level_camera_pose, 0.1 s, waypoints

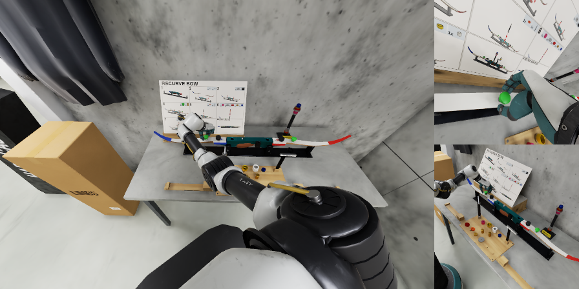R -71 621 644, 1 100 1, 50 -1 86, 35, tips 16 22 124, 24 72 126, 7 72 125, -10 42 57, -22 41 52. Base. Head -34 47. Camera 756, 0 73 68, 100 0 0
R482655411501600501550499586035t500500500i500500500m500500500r500500500l500500500 B500500500 E500500

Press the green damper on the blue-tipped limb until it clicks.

R482654411501600501550499586035t499499500r500499505l501499503 B500500499 E501500
